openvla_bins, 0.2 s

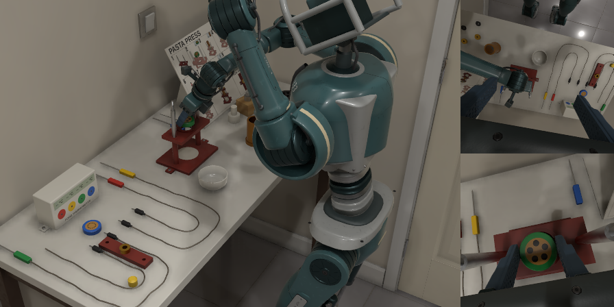R -138 -111 1944, -43 55 72, 52 -50 69, 51. L -5 -347 1606, 0 82 57, -52 49 -70, 110. Base. Camera 2021, 0 -82 -57

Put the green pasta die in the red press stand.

127 129 130 127 129 127 100 128 128 128 128 128 128 255 128 128 128
